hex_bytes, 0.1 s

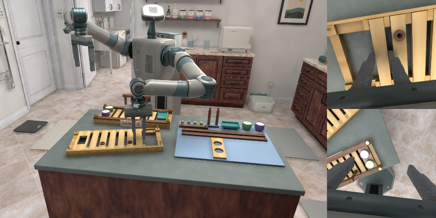R -421 318 1268, 0 100 0, -78 0 63, 128. L -107 599 1013, 0 100 0, -99 0 -12, 34. Base. Camera 636, 1 40 91, 100 -2 0

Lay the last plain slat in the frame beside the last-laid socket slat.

8008008008008008000008008017EB800800800A86800800800
